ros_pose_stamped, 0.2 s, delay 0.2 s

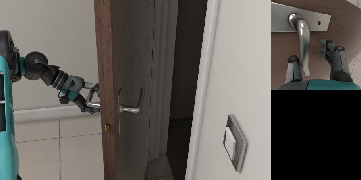R 480 -245 983, -26 -82 -51, -2 53 -85, 20, tips 0 -18 122, 19 16 123, 0 16 123, -19 16 123. Camera -503 -191 1792, 78 -13 -61, -16 -99 1
pose: {position: {x: 0.4800, y: -0.2449, z: 0.9834}, orientation: {x: -0.053, y: -0.867, z: 0.481, w: 0.122}}
gripper: {position: 0.0197}
thumb: {thumb_x: 0.0000, thumb_y: -0.0181, thumb_z: 0.1219}
index: {index_x: 0.0193, index_y: 0.0164, index_z: 0.1230}
middle: {middle_x: 0.0000, middle_y: 0.0164, middle_z: 0.1230}
ring: {ring_x: -0.0193, ring_y: 0.0164, ring_z: 0.1230}

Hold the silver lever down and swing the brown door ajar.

pose: {position: {x: 0.4852, y: -0.2436, z: 0.9911}, orientation: {x: -0.081, y: -0.864, z: 0.492, w: 0.074}}
gripper: {position: 0.0199}
thumb: {thumb_x: 0.0000, thumb_y: -0.0184, thumb_z: 0.1223}
index: {index_x: 0.0193, index_y: 0.0167, index_z: 0.1231}
middle: {middle_x: 0.0000, middle_y: 0.0167, middle_z: 0.1231}
ring: {ring_x: -0.0193, ring_y: 0.0167, ring_z: 0.1231}
